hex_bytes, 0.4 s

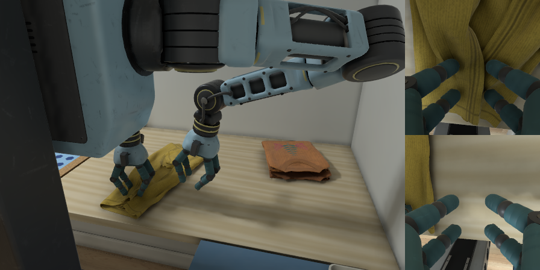R -29 379 645, -23 97 9, 89 24 -37, 25, tips 18 -21 131, 19 21 131, -19 21 131, -19 -21 131. L -193 432 688, 0 100 0, 99 0 -14, 26, tips 18 21 131, 19 -21 131, -19 -21 131, -19 21 131. Base. Camera 465, -1 38 93, 100 2 0

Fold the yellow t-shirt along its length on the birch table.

800800800800800800C568008008008008008008008008008008008007FD80582D800800800C51800800800800800800800800800800800800800800800
